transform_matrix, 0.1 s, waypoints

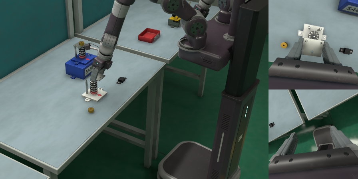R 268 -187 1059, 36 24 -90, -12 -95 -30, 94. L 403 468 976, 33 5 -94, 14 -99 0, 55. Base. Camera -663 1607 1925, 49 -67 -55, -80 -61 2
right matrix: 0.926 -0.117 0.359 0.268 -0.214 -0.946 0.245 -0.187 0.310 -0.303 -0.901 1.059; gripper: 0.094
left matrix: 0.932 0.143 0.334 0.403 0.136 -0.990 0.045 0.468 0.337 0.003 -0.942 0.976; gripper: 0.055
base: 0.000 0.000 0.000

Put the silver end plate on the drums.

right matrix: 0.926 -0.117 0.359 0.268 -0.215 -0.945 0.245 -0.188 0.311 -0.304 -0.900 1.059
left matrix: 0.930 0.148 0.337 0.407 0.139 -0.989 0.051 0.470 0.341 0.000 -0.940 0.976; gripper: 0.045
